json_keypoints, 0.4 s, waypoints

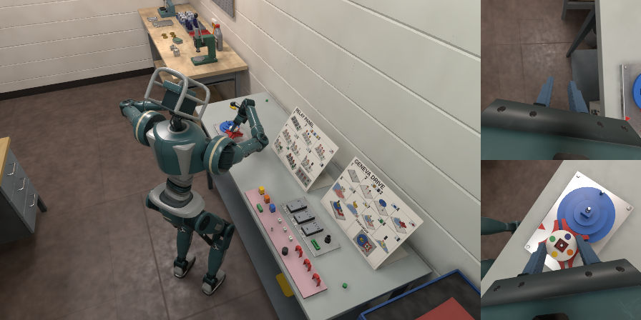R 550 24 81, -9 45 -89, 98 18 -1, 57. L 405 305 101, 34 26 -91, 59 -81 -1, 28. Base. Camera -860 -854 1270, 64 38 -66, 50 -86 -1
{"right": {"points": [560.6, -29.3, 188.0, 512.0, 17.4, 81.6, 587.3, 31.2, 80.8]}, "left": {"points": [364.3, 274.2, 209.7, 419.3, 285.3, 100.9, 390.9, 324.4, 101.3]}, "base": [0.0, 0.0, 0.000]}

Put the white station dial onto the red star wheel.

{"right": {"points": [560.2, -29.7, 176.4, 516.6, 17.9, 69.8, 582.5, 30.0, 69.3]}, "left": {"points": [364.2, 274.3, 209.7, 419.3, 285.4, 100.9, 390.8, 324.5, 101.2]}, "base": [0.1, 0.2, 0.000]}
